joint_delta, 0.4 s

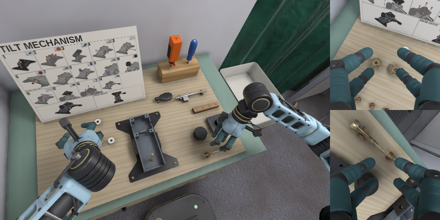R joints 40 47 -43 120 84 -101 -75, 362 -135 90, -20 29 -93, -68 65 35, 27, tips 19 -22 131, 19 22 131, -19 22 131, -19 -21 131. L joints 59 76 -63 134 38 -82 169, 496 311 164, 67 24 -70, 34 -94 0, 35, tips 19 25 131, 19 -26 131, -19 -26 131, -19 26 131. Torso joints 638. Base. Camera 253 182 692, 42 -25 -87, -33 -94 11

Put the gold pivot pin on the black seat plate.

R569556384550461476203501t500500500i500500500m500500500r500500500 L500500499500499501500501t500500500i500500500m500500500r500500500 B500500500
